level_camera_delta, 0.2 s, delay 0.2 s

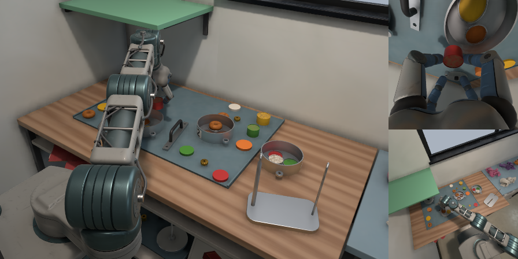R -126 555 1079, 2 90 44, -77 -27 58, 58, tips 0 -41 157, 41 0 157, 0 36 156, -36 0 156. Base. Camera 667, 1 55 84, 100 -2 0

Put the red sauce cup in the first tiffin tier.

R597496458498495501498t500503499i496500499m500500500r500500500 B500500500
